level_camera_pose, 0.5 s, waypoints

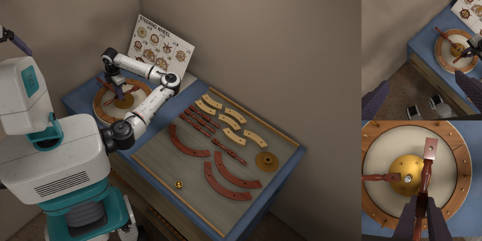R -306 1179 1045, 1 100 -1, 61 -1 -79, 19. L -627 781 883, 12 93 35, 97 -19 16, 128. Base. Camera 1311, 0 80 60, 100 0 0
R424795511501600499561499421019 L343695471512593535597481516128 B500500500

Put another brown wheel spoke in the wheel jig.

R393798513500600500531500405000
